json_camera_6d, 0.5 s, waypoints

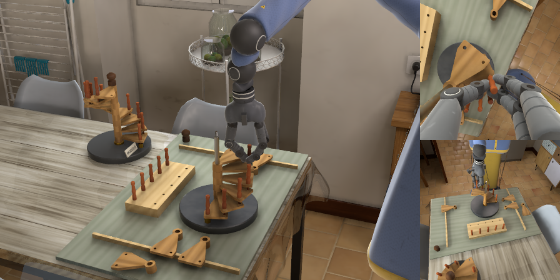R 108 44 1614, 9 88 47, 99 -4 -13, 0, tips 0 -11 176, 15 15 178, -15 4 175. Base. Camera 1735, -3 -89 -46
{"arm": {"position": [0.108, 0.044, 1.614], "rotation": [0.095, -0.479, 0.872, 0.991, -0.037, -0.129], "gripper": 0.000, "thumb": [0.000, -0.011, 0.176], "index": [0.015, 0.015, 0.178], "middle": [-0.015, 0.004, 0.175]}, "base": [0.000, 0.000, 0.000]}

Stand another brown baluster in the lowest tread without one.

{"arm": {"position": [0.109, 0.047, 1.615], "rotation": [0.095, -0.476, 0.874, 0.990, -0.044, -0.132], "gripper": 0.000, "thumb": [0.000, -0.002, 0.172], "index": [0.015, 0.002, 0.173], "middle": [-0.015, 0.003, 0.175]}, "base": [0.000, 0.000, 0.000]}
